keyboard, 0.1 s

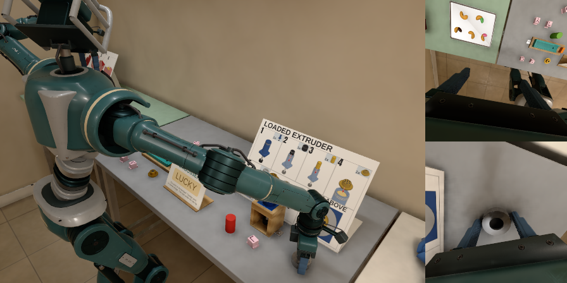R 269 732 606, 0 100 0, -26 0 -96, 67. L -517 365 1284, 0 100 0, 71 0 -71, 110. Base. Camera 1546, 1 49 87, 100 -1 0

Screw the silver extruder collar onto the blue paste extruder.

-
